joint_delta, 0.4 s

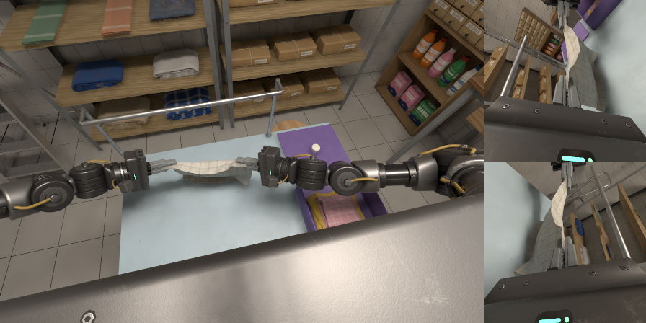R joints 35 48 -87 119 12 -16 -26, 440 -78 221, 53 78 -33, 46 5 88, 2. L joints 59 51 -105 103 4 16 -16, 476 125 221, 23 -92 -32, -41 21 -89, 2. Torso joints 938. Base. Head -12 60. Camera 115 -14 797, 49 -10 -87, -21 -98 0

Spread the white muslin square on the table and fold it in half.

R479498487522481455523502 L491512485536465454519501 B500500500 E499500
